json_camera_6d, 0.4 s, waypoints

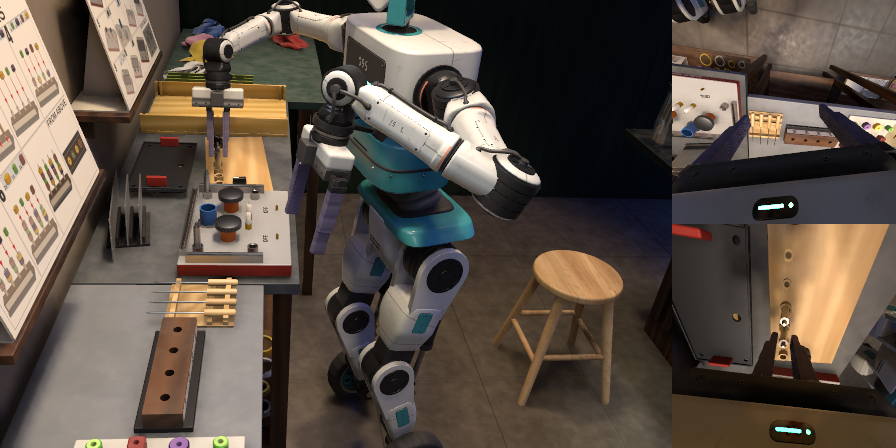R -311 -190 1728, -5 96 27, 99 2 11, 24. L -55 4 1154, -26 87 42, 36 49 -79, 128. Base. Camera 806, 7 -86 -51
{"right": {"position": [-0.311, -0.190, 1.728], "rotation": [-0.098, -0.274, 0.957, 0.994, 0.018, 0.107], "gripper": 0.024}, "left": {"position": [-0.055, 0.004, 1.154], "rotation": [0.893, 0.054, 0.447, 0.365, 0.494, -0.789], "gripper": 0.128}, "base": [0.000, 0.000, 0.000]}

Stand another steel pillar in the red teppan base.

{"right": {"position": [-0.311, -0.186, 1.728], "rotation": [-0.095, -0.264, 0.960, 0.995, 0.016, 0.103], "gripper": 0.000}, "left": {"position": [-0.054, 0.004, 1.154], "rotation": [0.893, 0.054, 0.447, 0.365, 0.494, -0.789], "gripper": 0.128}, "base": [0.000, 0.000, 0.000]}
